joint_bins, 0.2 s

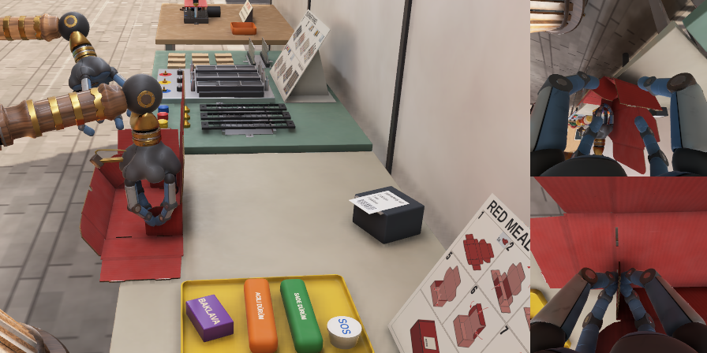R joints -8 0 -6 98 -1 -95 -29, 541 -129 49, 6 0 -100, 73 68 4, 2, tips 0 -11 176, 11 2 176, 1 11 175, -10 -2 175. L joints -40 -37 43 121 58 -71 -106, 418 253 145, 32 -55 -77, 33 83 -46, 100, tips 0 59 179, 60 0 179, 0 -60 179, -60 0 179. Torso joints 563. Base. Camera 583 -1379 705, 14 90 -41, 99 -14 3

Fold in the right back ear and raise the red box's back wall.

128 128 128 128 128 128 128 0 128 128 128 128 128 128 128 128 128 128 128 128 129 131 123 114 126 139 119 130 128 128 128 128 128 128 128 128 128 128 128 128 128 128 128 128
